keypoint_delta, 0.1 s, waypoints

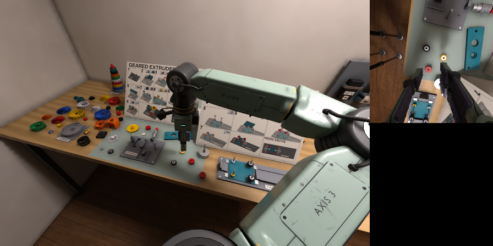R -4 403 359, 0 100 0, 5 0 100, 36. Base. Camera 521, 0 65 76, 100 0 0

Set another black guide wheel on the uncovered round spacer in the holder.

R358501516506499501490499501 B500500500
